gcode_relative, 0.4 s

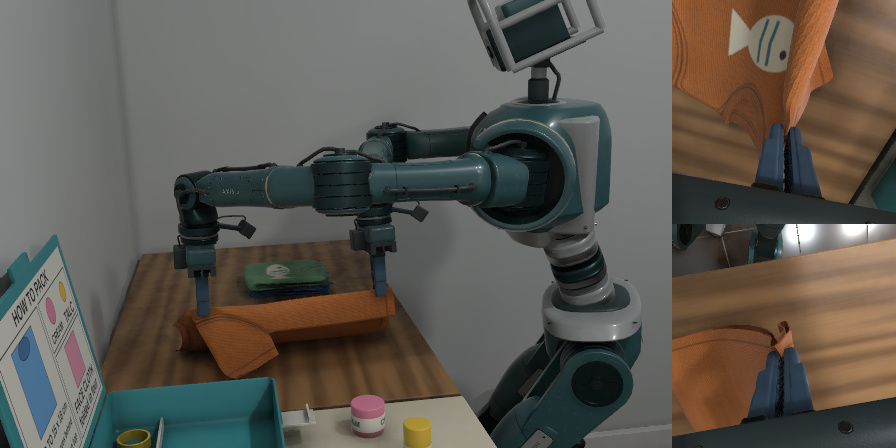R 292 178 116, -9 11 -99, -46 88 14, 3. L 571 332 116, 3 0 -100, -47 88 -1, 4. Base. Camera -26 1484 579, 28 -93 -24, -96 -28 -3

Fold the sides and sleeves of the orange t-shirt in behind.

T1 G91 G1 X-15.2 Y11.3 Z31.9 A4.1 B2.9 C-0.4 S0.6
T2 G91 G1 X-15.3 Y8.9 Z31.7 A0.4 B-1.2 C0.0 S1.4
